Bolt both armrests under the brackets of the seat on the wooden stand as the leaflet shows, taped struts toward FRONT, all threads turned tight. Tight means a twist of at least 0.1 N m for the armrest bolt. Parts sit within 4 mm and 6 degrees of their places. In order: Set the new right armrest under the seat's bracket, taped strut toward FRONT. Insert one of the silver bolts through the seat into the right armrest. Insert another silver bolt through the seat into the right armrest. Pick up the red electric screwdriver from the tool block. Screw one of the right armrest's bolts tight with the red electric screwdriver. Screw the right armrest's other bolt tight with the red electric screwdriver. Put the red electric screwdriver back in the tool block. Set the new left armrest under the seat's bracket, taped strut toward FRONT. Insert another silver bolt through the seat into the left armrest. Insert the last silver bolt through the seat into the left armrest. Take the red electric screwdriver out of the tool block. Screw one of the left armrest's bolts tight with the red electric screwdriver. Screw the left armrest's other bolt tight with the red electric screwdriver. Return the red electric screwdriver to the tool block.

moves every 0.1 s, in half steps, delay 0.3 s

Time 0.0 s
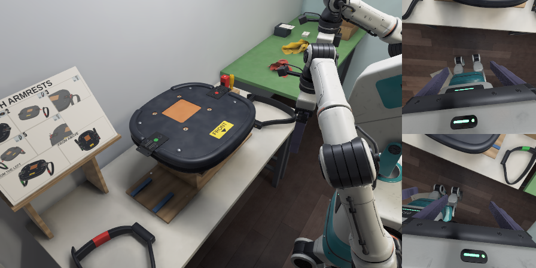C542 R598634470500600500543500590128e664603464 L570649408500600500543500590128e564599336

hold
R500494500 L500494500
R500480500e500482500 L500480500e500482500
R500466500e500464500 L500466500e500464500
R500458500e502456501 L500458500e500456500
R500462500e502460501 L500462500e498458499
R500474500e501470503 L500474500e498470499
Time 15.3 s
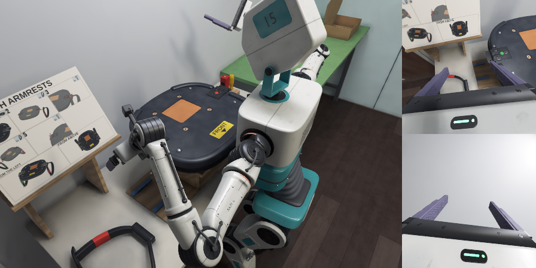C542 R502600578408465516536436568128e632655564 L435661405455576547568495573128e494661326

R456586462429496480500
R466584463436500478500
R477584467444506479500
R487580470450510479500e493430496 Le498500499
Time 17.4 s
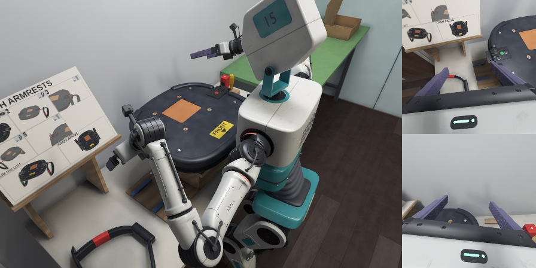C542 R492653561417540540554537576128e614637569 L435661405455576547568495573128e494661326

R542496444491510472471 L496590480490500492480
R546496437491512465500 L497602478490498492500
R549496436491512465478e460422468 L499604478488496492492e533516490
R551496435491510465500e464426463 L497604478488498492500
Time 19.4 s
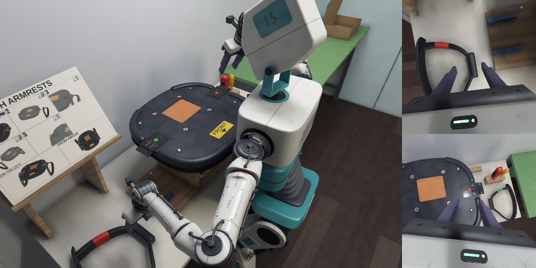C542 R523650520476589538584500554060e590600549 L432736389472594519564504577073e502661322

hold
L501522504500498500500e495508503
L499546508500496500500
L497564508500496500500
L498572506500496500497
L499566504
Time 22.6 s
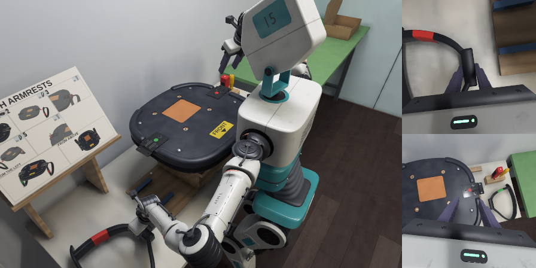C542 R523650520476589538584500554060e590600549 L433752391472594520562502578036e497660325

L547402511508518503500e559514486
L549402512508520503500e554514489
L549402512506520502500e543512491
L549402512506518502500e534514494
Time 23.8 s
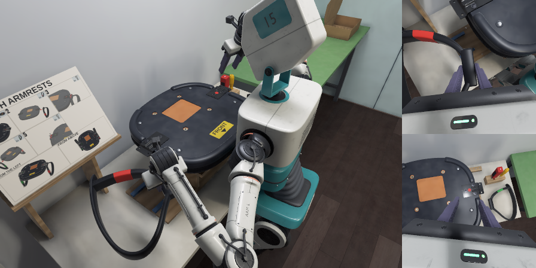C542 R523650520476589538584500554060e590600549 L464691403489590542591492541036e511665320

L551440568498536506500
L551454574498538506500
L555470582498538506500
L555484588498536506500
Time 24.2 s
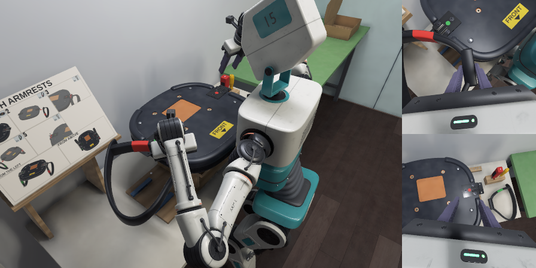C542 R523650520476589538584500554060e590600549 L476676415498591542599495516036e492658327

L556492591497536508500e419446578
L556496591498536506500
L554496592500536506500
L554496592500536506500
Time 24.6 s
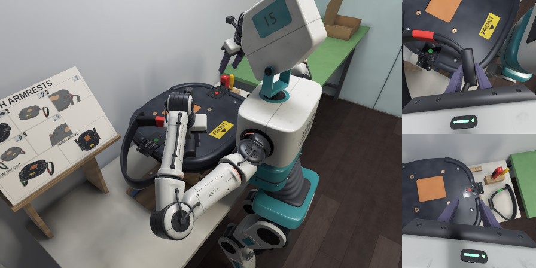C542 R523650520476589539584500554060e590600549 L488673434508592538599497488036e472647343

L554496592500536506500
L554496592500534506500e466454621
L551494587502532507500e480458616
L545494578502530507500e490468606
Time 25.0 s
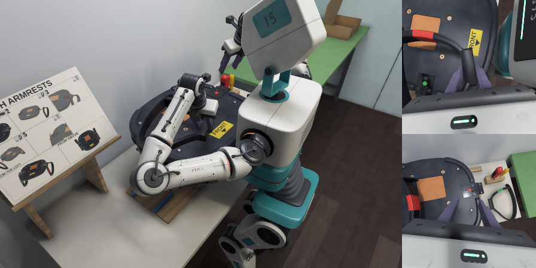C542 R523650520476589539584500554060e590600549 L501673453516593532592498460036e459637369

L533496558503522505500e497480579
L519498538503512503500e501488547
L506496519505504504500
hold
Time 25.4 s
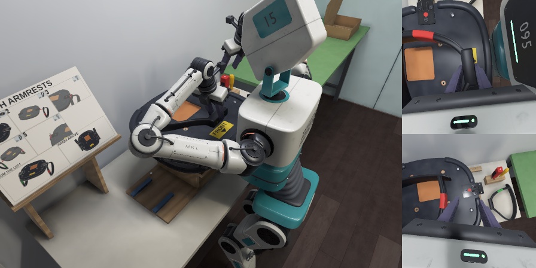C542 R523650521476589538584500554060e590600549 L511672469521594526580499441036e456630392

L499496502
hold
hold
L498498499504500506500
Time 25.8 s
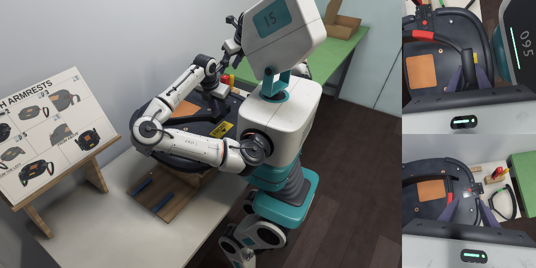C542 R523650520476589538584500554060e590600549 L513672471521594527579499439036e456630394

hold
hold
R489508490
R473518478 L499496502
R456532462500498500500
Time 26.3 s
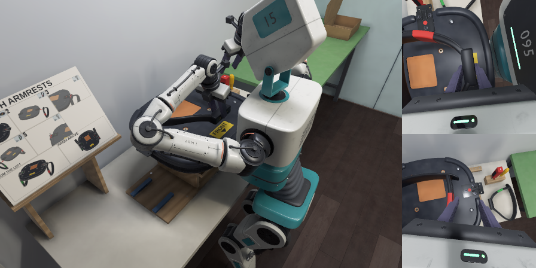C542 R523650520476589538584500554060e590600549 L513672471520594527579501439036e456629394

R444542452500498500497
R448548455e441488468
R461550466
R481550481499498502497
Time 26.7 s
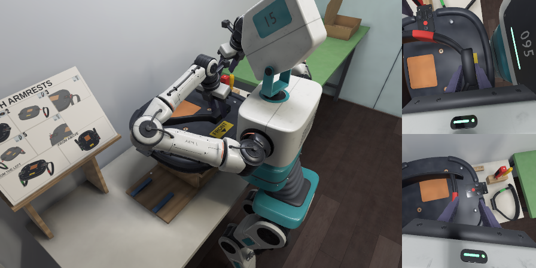C542 R516655515476589538584499555060e580598544 L513672471520594527579501439036e457629394

R494550494499498502494
R499548497
R500542500
R502530501
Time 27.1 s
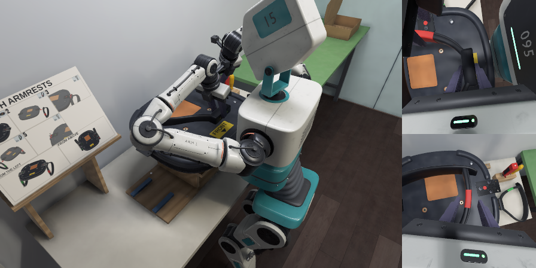C542 R509666509476589539584499555051e572598541 L513672471520594527579501439036e456629394

R502520501
hold
R500502500
hold
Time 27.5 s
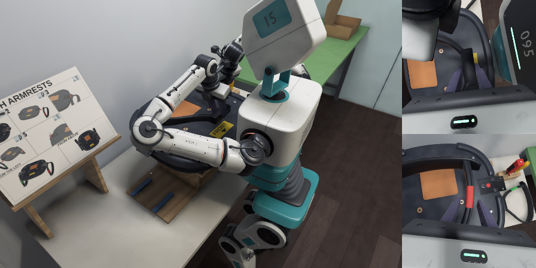C542 R509674509475589538583499555051e569599542 L513672471520594527579501439036e456629394

R501500498500500500460
R500500500500500500460
R500500500500500500460
hold
R500500500500500500460
R500500500500500500474
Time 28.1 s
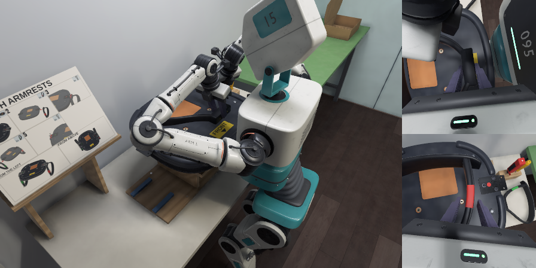C542 R509675509475589538583500555051e569600542 L513672471520594527579501439036e456629394

R502500501
hold
hold
hold
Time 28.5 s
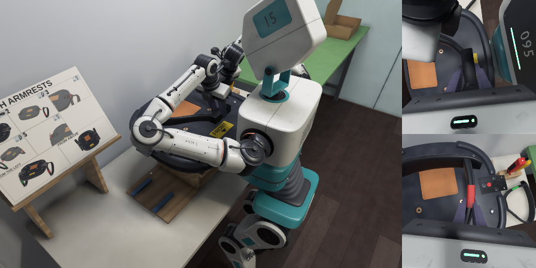C542 R508675508475589538584500554016e569600542 L513672471520594527579501439036e456629394

hold
hold
L498500499500500500528
hold
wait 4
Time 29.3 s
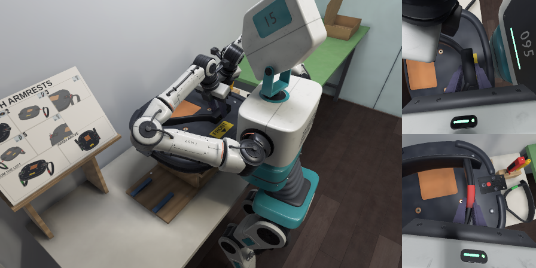C542 R508675509476589538584499554016e569600542 L513672471521594527579500439036e456630394

hold
hold
L499490497
L496470494
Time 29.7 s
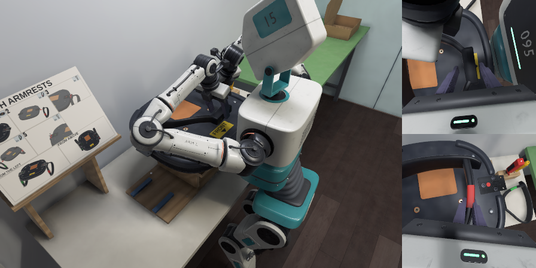C542 R509676509477589539583498555016e568600541 L512672471520594528579501439064e456629394

R508494509 L490448486
R522490528e544504527 L485432476
R534488543494502504500 L476428465
R542486552488508504500 L465434453
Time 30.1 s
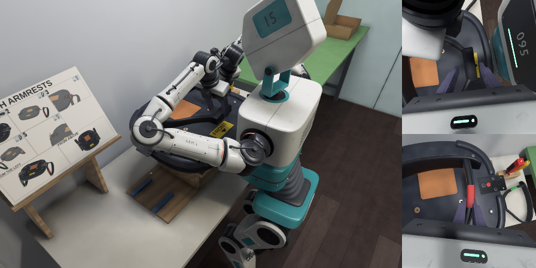C542 R509675510477589539583498555016e569600542 L511666470520594528579501439064e457628393

R541482547482516503500 L459444446e508496450
R533484534478522503500 L461452447
R528486524473524504500 L468462456
R527488522472524503500 L480474470
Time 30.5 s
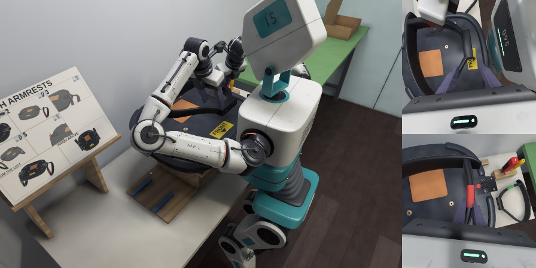C542 R518673520477591533586503550016e584605552 L504651460520594528579501439064e459626384

R524488523471524505500 L490486486
R524486523473526506500
R524486523473526506500
R524486523473524504500
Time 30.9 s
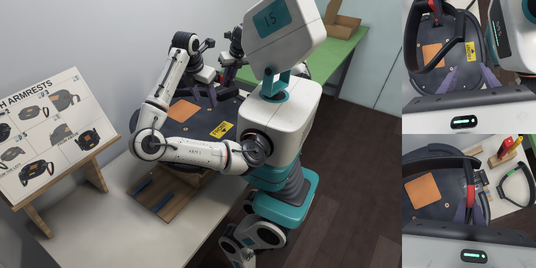C542 R523671524481596521593511535016e592610558 L499645454520594528579501439064e460626379

R524486523473524504500
R522486522473524506500
R522484522473524506500 L502504507500500500503
R523484525473524506500 L503508522503500499500
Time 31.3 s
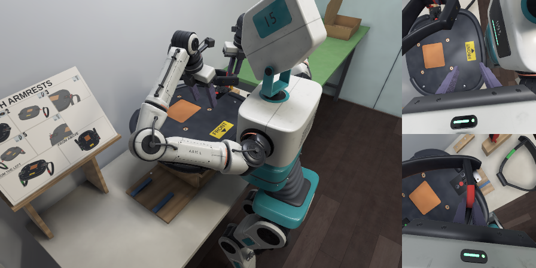C542 R529668530482598502598518510016e605621564 L499645453520594528579501439064e460626379

R521484524473524506500 L508516547506500496511
R522484522473524504500 L513526574508500494500
R521486524475524504500 L516532590509500492507e490506547
R521486524475524506500 L517532594511500491500
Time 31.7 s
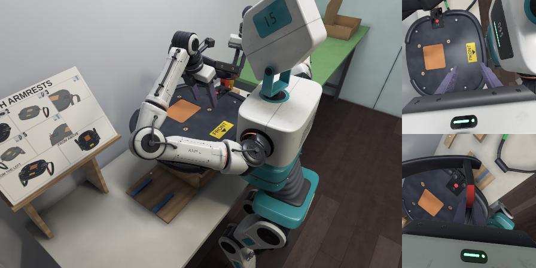C542 R534665535478597487597520490016e613628566 L499646457521593529579501439074e459626381

R522492522473522506500 L516532596513500492507
R519504519473520504500 L516532596513500492500
R518524515472520503500 L516532596511498491508
R520542511472518503500 L514532596513498492500e497516554
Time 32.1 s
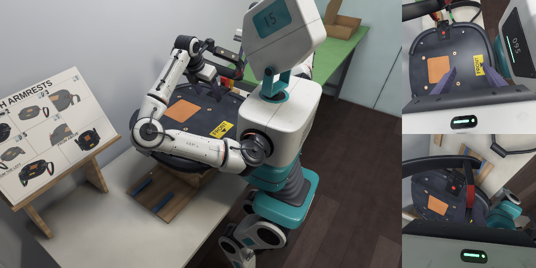C542 R540663540472591470592517465016e623640567 L504654479527589536579500439089e457629394

R519562506472516503500 L516532596513500492508e499518554
R518578502470514502500 L516532596513500492500e502522558
R516586501468514502500 L516534596513498492507
R518588502468514502500 L514532596513498492500
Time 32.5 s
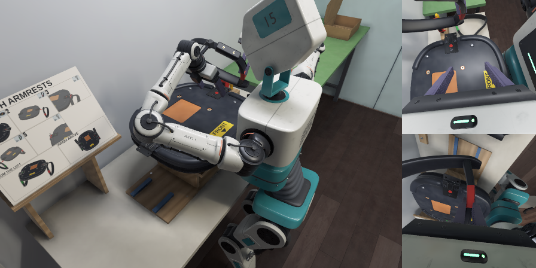C542 R544672543467582454586507450016e632653565 L508661500533584543579500439105e456632408

R522584499470512501500e539558467 L514530596513500492508
R527578496468510500500e535552465 L514532596513500492500
R532570494468508500500e532538467 L515530594511498491506
R537566491468508500500e530528468 L513528587511498493500
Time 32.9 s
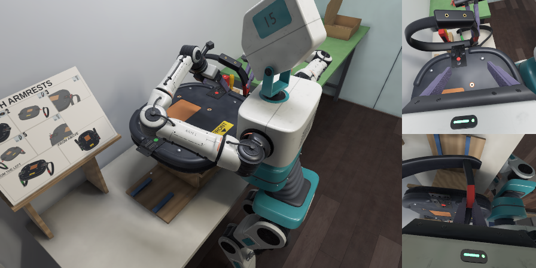C542 R548692543462568438581492442016e641667558 L512669521538578549579500439120e458639421

R535560491468506500500 L510522571510498495500
R530554491471504499500e512496489 L508514547508500496500
R514546496479504499500e497476508 L502508526
R493540502489502501500e482466523 L499502510503498499500
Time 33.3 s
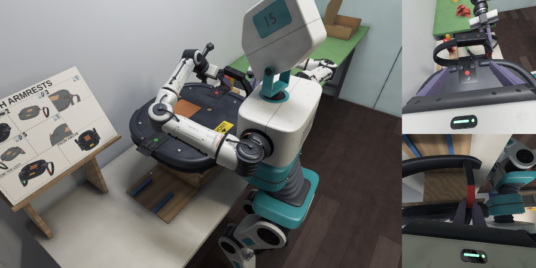C542 R556707541458550424577475441016e647673552 L515675539542572555579500439126e462645433

R477534507497500501500e468466533
R465528509e460464537
R467522510 L501500498
R477514507
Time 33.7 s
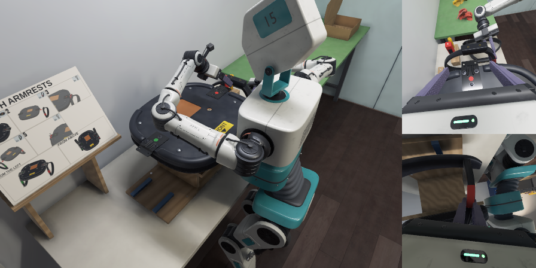C542 R556716541458541419576467444016e645668554 L516676543543571556579500439126e463646436

R488506504501502503500
hold
hold
hold
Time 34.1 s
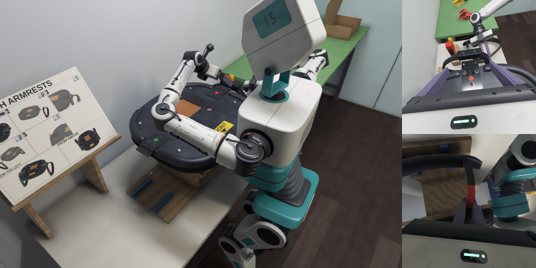C542 R550721542458541419576467444016e637662561 L515676542543571556579500439126e463646435

R498498499503500505500
hold
R499500497
R499502497
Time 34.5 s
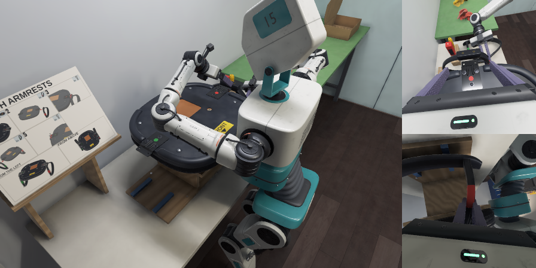C542 R550721542457541419576467443016e637662561 L515676542543571556579500439126e463646435

R497506495
R496508494504500501500
R494508492
R492508491
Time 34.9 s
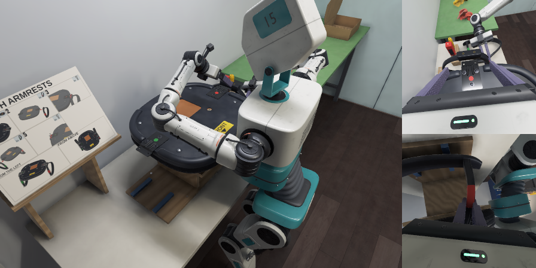C542 R549721542457541419576467443016e637662561 L515676542543571556579500439126e463646435

R491508489501500503500
R488504485
R487500483
R487498483
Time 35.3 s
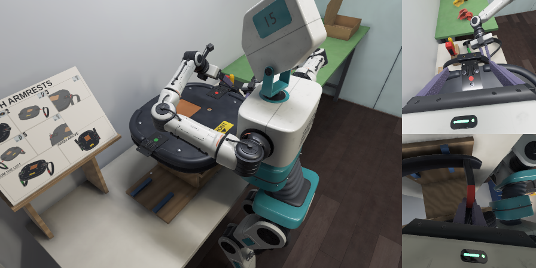C542 R548724540458542420575467443016e636661562 L515676542543571556579500439126e463646435

R485498482503500503500
R485498480
R489498484
R491496489
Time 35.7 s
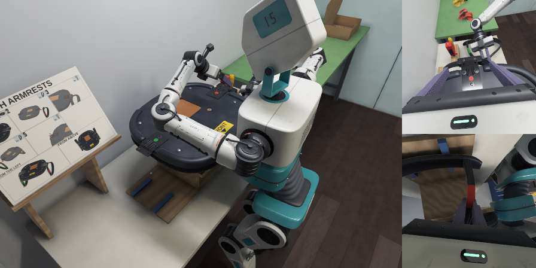C542 R545724536458542420575467443016e634660563 L515676542543571556579500439126e463646435

R494496494 L500500500
R495498496
hold
hold
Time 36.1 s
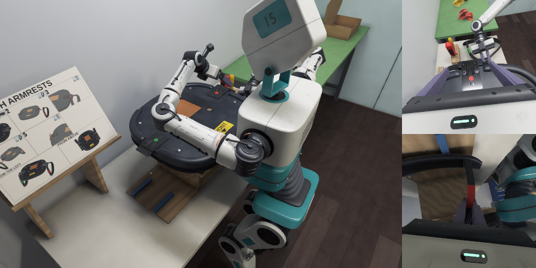C542 R542724533458542420575467443016e633660564 L515676542543571556579500439126e463646435

R500498500
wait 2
L510508514
L523516531
L538528551
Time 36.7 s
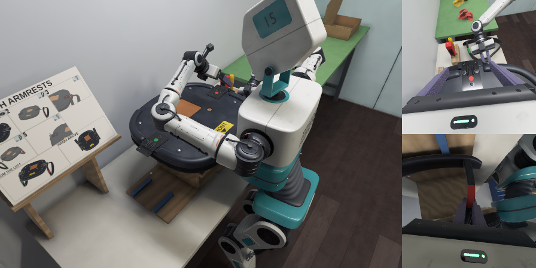C542 R542724532458542420575467443016e633660564 L515676542543571556579500439126e463646435

L545538560
L537544548
L520548528e516518522
L508542513
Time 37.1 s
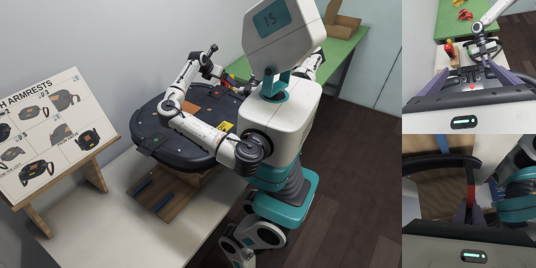C542 R542724532458542420575467443016e633660564 L523682552543571556579500439126e470649445

L504536506
L501528503
L500522500
L501516498
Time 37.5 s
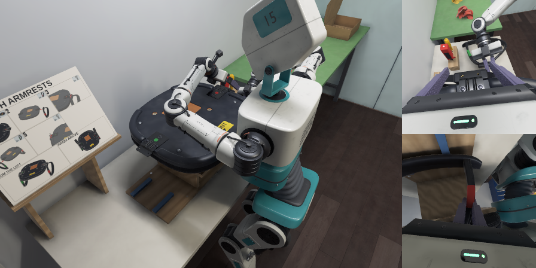C542 R542724533458542420575467443016e632659564 L526691556543571556579500439126e472653448

L501508498
L500502500
hold
L500500500500500500472
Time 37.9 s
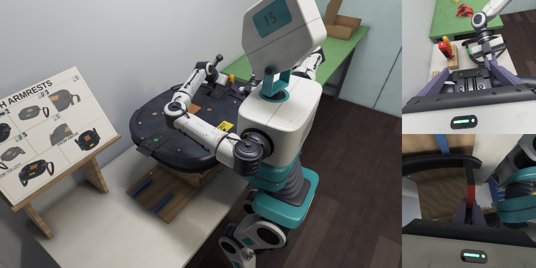C542 R542724533458542420575467443016e633659564 L526695556543571556579500439126e472655448

hold
hold
hold
hold
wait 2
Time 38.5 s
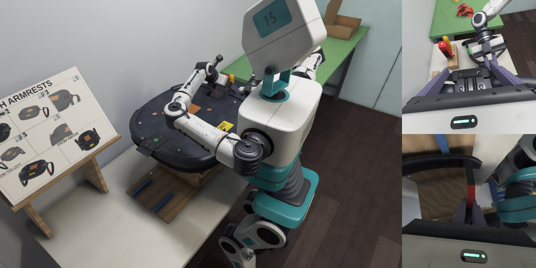C542 R542724533458542420575467443016e632659564 L526695556543571556579500439111e472655448

hold
R501500498500500500528
hold
hold
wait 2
